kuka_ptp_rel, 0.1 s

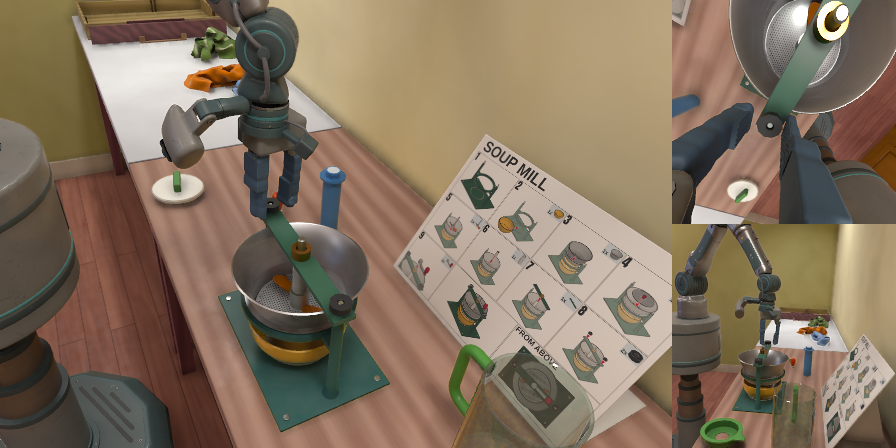R joints 55 33 111 -3 39 -131, 311 -411 973, -6 2 -100, -98 18 6, 39. Torso joints 256. Camera -125 -855 1413, 66 45 -60, 61 -79 8

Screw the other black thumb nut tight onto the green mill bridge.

PTP_REL {A1 0.02, A2 0.02, A3 0.09, A4 -0.19, A5 -0.59, A6 -6.20}
GRIP(0.0)
